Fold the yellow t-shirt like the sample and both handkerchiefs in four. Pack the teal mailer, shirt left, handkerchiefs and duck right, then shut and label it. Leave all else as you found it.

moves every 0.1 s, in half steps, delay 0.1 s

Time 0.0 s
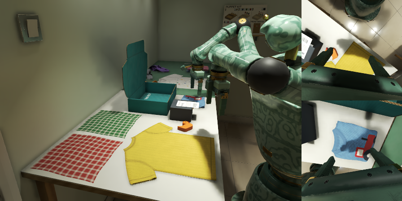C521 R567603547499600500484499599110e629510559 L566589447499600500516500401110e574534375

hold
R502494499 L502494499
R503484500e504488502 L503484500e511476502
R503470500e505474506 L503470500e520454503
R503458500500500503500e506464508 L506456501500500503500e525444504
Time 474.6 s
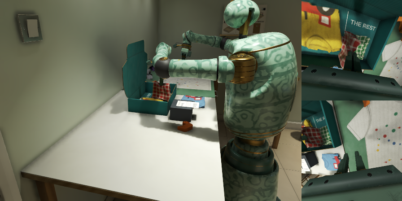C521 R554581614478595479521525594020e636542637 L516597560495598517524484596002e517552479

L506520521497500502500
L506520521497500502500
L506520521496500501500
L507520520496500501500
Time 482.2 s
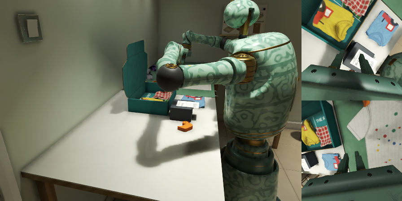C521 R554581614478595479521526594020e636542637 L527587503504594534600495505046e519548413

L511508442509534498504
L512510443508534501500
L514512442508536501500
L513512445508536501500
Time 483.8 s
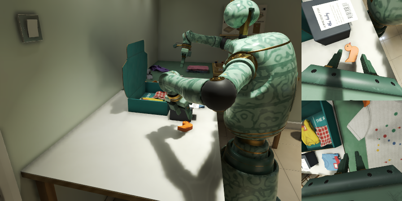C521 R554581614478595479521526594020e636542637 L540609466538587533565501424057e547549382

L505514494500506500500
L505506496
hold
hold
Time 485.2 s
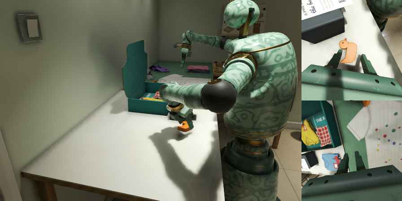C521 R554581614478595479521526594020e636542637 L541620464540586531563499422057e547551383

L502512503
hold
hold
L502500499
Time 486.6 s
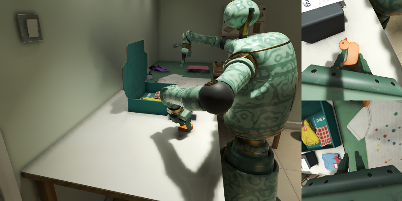C521 R554581614478595479521526594020e636542637 L542621464539587531563500422038e546552383

hold
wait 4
L500490500
L499480498
L497462500502498499500
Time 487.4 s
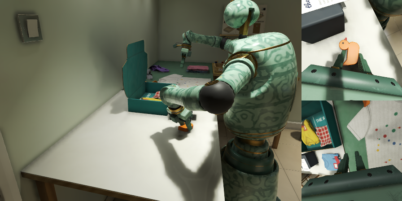C521 R554581614478595479521526594020e636542637 L541619464538587531563500422038e547551383

L494448499502496499500
L490440497500492500500
L489440498500486500500
L488440501499484498500
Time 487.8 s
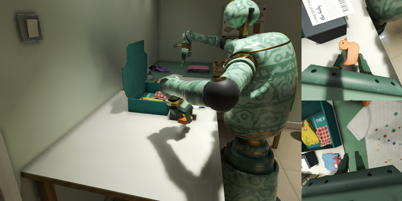C521 R554581614478595479521526594020e636542637 L539606464536587534569500427038e550548380

L485444504499484498500
L484452502502484499500
L484460502502486499500
L488472501500490500500
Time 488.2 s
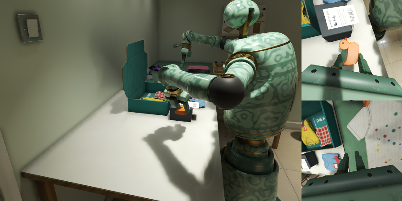C521 R554581614478595479521526594020e636542637 L536597464533586538575500434038e552546379

L492484503500494500500
hold
L500498500
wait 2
L500498503500498500500
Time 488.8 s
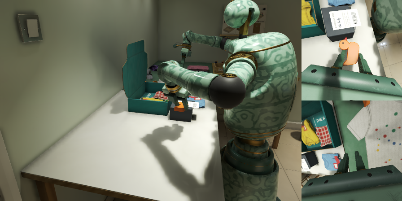C521 R554581614478595479521526594020e636542637 L535595465532586539577500436038e552546379

L498496507500494500500
L495494514500490500500
L494490522500486500500
L491488532501480502500
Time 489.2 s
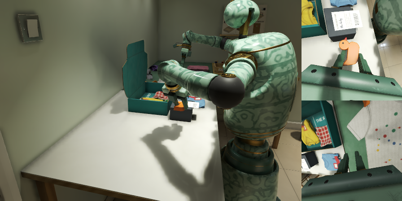C521 R554581614478595479521526594020e636542637 L534594467530586540581499441038e550546380

L486486538501474502500
L485482544500470500500
L484482549500468500500
L483484550501466502500
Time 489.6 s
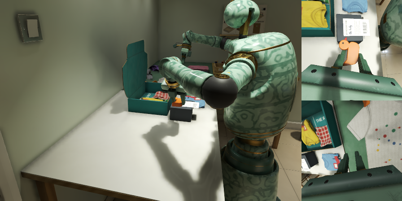C521 R554581614478595479521525594020e636542637 L532591475522587545590500457038e545548384

L483486550501466502500e467500522
L484486549500466500500
L483488550500468500500
L483492550500468500500
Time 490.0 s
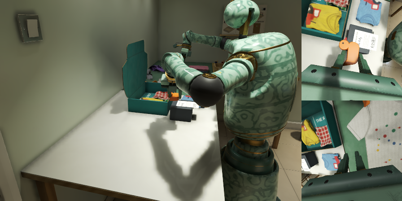C521 R554581614478595479521525594020e636542637 L528588486510587549598500481038e537548390

L483494550500466500500
L484494552500466500500
L484496552501468502500
L483498550500468503500
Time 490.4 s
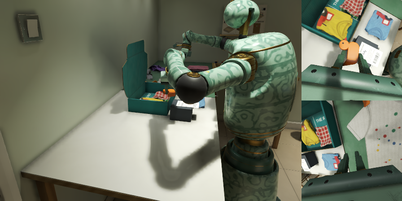C521 R554581614478595479521525594020e636542637 L524587499497587550600500507038e528550400

L483500550501468502500
L483500550500468500500
L481502552500468500500
L483500553500470500500
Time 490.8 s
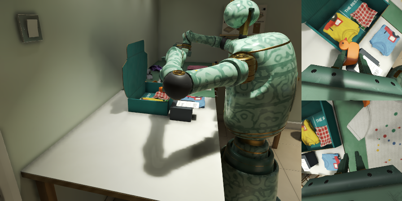C521 R554581614478595479521525594020e636542637 L520588510485587547595500530038e519550412

L484500552500470500500
L484500552500470503500
L483502553500468503500
L483502553500468500500
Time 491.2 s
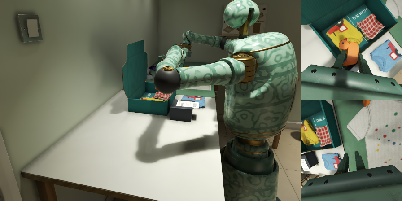C521 R554581614478595479521525594020e636542637 L517588520476587544588500548038e513550428

L481502552500470500500
L483500553501470502500
L481502554501468502500
L482502556500468500500
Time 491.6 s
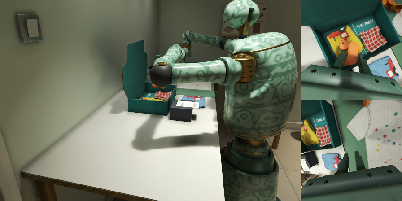C521 R554581614478595479521525594020e636542637 L512589533466587536572500569038e510549444

L482502556500470500500e501482577
L482502556498470501500e504470575
L482502556500470500500e508470574
L482504559501472502500e512472576
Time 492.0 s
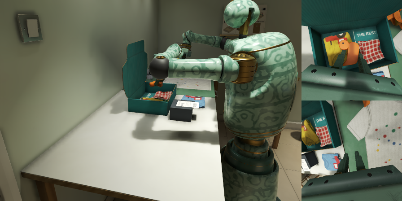C521 R554581614478595479521525594020e636542637 L508589543459587528557500582038e511544460

L481506562501476502500e517476575
L481512567500480500500e522480576
L479516571500482500500e527492580
L478522574501484502500e531508582
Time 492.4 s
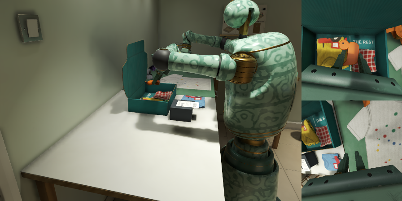C521 R554581614478595479521525594020e636542637 L504592557455587520542500591038e516540477

L478528574501484502500e536520581
L480534570501484502500e542518579
L481540562501484502500e545520574
L483542548503486500500
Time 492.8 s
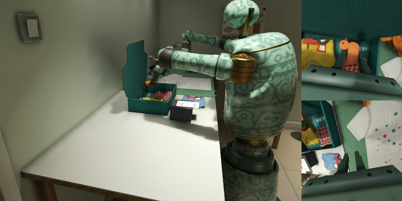C521 R554581614478595479521525594020e636542637 L500598572452587514530501595038e525544494

L486544535503490500500
L491548522
L494548512500500500500
L496536505
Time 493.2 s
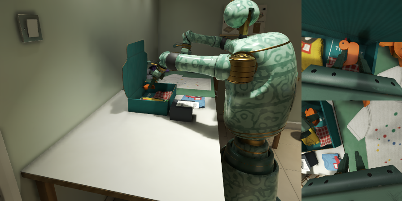C521 R554581614478595479521525594020e636542637 L497608579452587512523500597038e531551501

L497522502
L500510500
hold
hold
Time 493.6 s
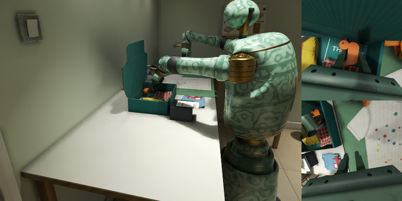C521 R554581614478595479521526594020e636542637 L496612580452587512524500597038e531553502

hold
L499500496
L498500491
L498504484
L497506480
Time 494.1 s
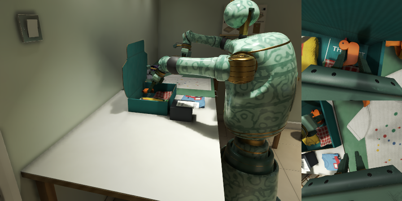C521 R554581614478595479521526594020e636542637 L496613579452587512524500597038e530553500

L496510481500498500500
L498514487
L498518491
L498518494
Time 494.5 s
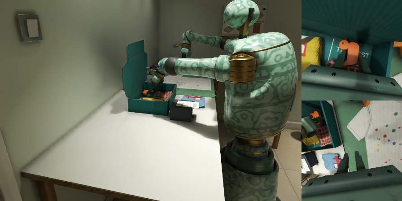C521 R554581614478595479521526594020e636542637 L495615575452587511523500597038e528555498

L500516497
L502510499
L502504499
hold
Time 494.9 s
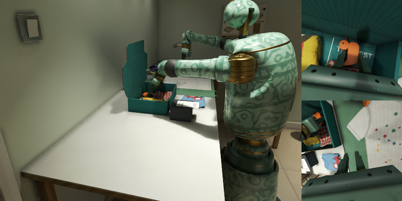C521 R554581614478595479521526594020e636542637 L495618575451587511523500597038e528556498

hold
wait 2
L500500500
L501502502
L501504502501502502500
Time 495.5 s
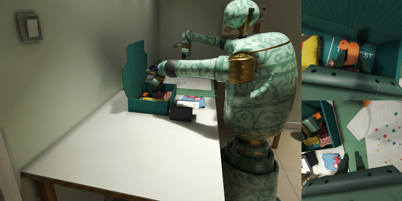C521 R554581614478595479521526594020e636542637 L495619575452587511523500597038e528557498

L502504499
L502506499500500500500
L502504499
L502506499e502496503
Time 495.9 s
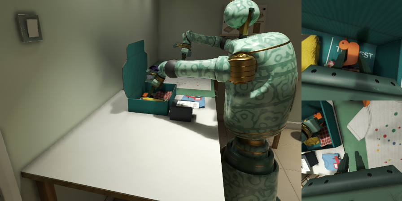C521 R554581614478595479521526594020e636542637 L495620575451586512524500597038e528557498

L500498500e500500500
hold
hold
hold
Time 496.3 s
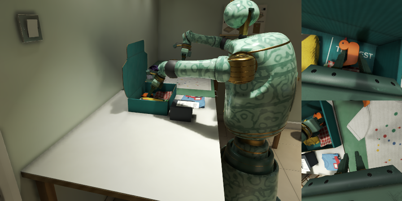C521 R554581614478595479521526594020e636542637 L495620575451587512524500597038e528557498

hold
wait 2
L502500499500500500515
L502500499500500500522
hold
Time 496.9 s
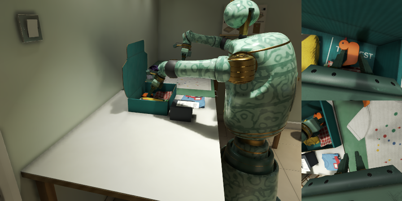C521 R554581614478595479521526594020e636542637 L495620575451587512524500597060e528557498

L502496499
L502490499
L500482500
L500474500
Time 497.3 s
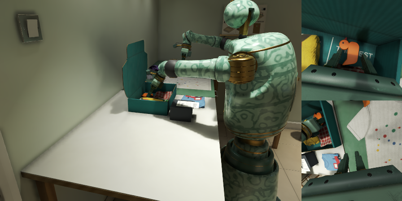C521 R554581614478595479521526594020e636542637 L495618575451587512524500597060e528556498

L502470499
L502480499
L502492499
hold
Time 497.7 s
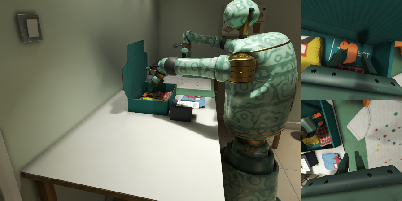C521 R554581614478595479521526594020e636542637 L495614575451587512524500597060e527554497

hold
L502492499
L505484496
L510470493
L514460489500500500496
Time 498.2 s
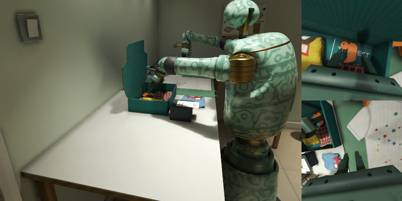C521 R554581614478595479521526594020e636542637 L496611574451586512524500597060e526552496

L519450486500502500500
L524446479500504500500
L528446467501506502500
L529448456501510502495
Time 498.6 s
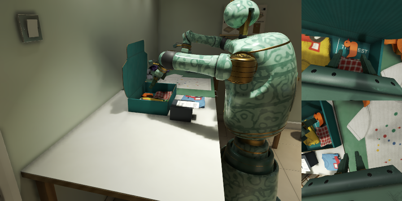C521 R554581614478595479521526594020e636542637 L501601570451586514526499596056e522544491

L529452446500512503500
L527456437500512503500
L525462431501512502500
L519464428501512502495
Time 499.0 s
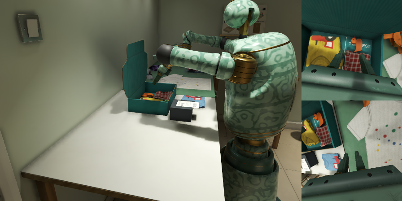C521 R554581614478595479521526594020e636542637 L507591558450585520535499594051e516536477

L511466429498512501500
L505470434498514501500
L497472440502516503500
L491474442504520505500
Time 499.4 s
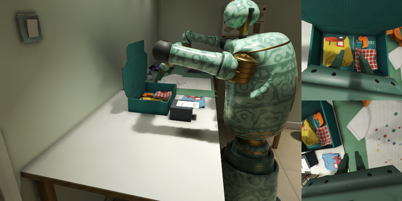C521 R554581614478595479521526594020e636542637 L507584542451583527546499589046e513532461

L488474444505522506500
L488474444506524505497
L486474445506524505497
L485474444506524505500
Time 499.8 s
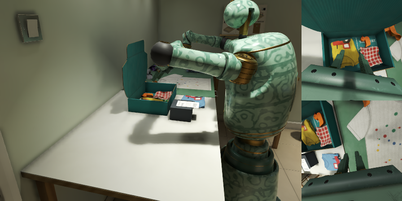C521 R554581614478595479521526594020e636542637 L504578531453579539561498579043e512532442

L485476444506524505500
L485478444508524507500
L483480445508524507500
L483478445506524505500
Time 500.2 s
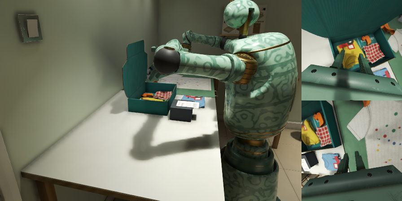C521 R554581614478595479521526594020e636542637 L501575520457575549573497568043e516535421

L483478448506524505500
L483480448509524506500
L484484449509524506500
L483484450506524505497
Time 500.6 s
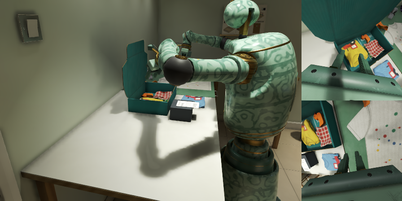C521 R554581614478595479521526594020e636542637 L498571509464571561584497554043e525540404

L482486453506524505500
L484488455508526507500
L483488458508526507500
L483490460508524507500
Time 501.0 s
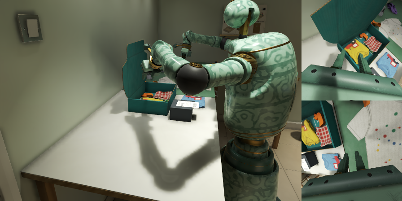C521 R554581614478595479521526594020e636542637 L493568498474565571593499536040e533543393

L480492463511524504500
L472492463517522502500
L462494466520522503500
L454496469521522504500
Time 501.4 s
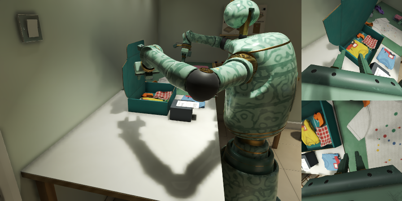C521 R554581614478595479521526594020e636542637 L487567491485556581598498520040e538545389

L450496473521522504500
L445494477521522504500
L445494484521522504500
L447494493521522504500e462506536
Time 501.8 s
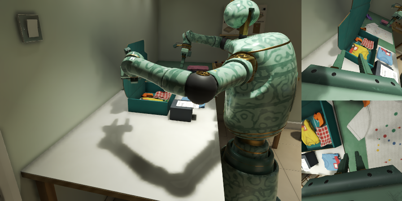C521 R554581614478595479521525594020e636542637 L476566487496545589600499505040e535548392

L451496504515522504500
L455494514510524503500
L464494525504524499500
L470494533500522500500
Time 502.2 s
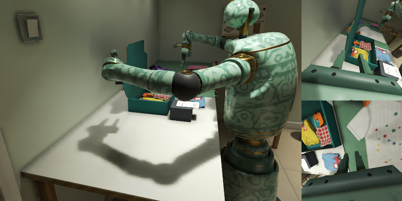C521 R554581614478595479521525594020e636542637 L466565490514537592599499486040e524549404

L476494535501518502500
L483496530501514502500
L488496521500508500500
L492498513498504501500
